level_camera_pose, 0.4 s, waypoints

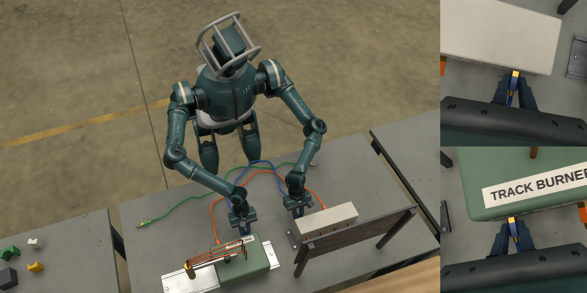R 37 1444 540, 13 90 -42, -95 0 -30, 19. L 268 1444 612, 12 91 -40, -95 -1 -30, 19. Base. Camera 2363, -4 82 57, 100 5 0
R509861385513590458405500470019 L567861403512591460405499470019 B500500500

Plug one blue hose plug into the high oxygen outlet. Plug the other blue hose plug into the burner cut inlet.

R509861386513590458405500470042 L567861404512591460405499470042 B499500500
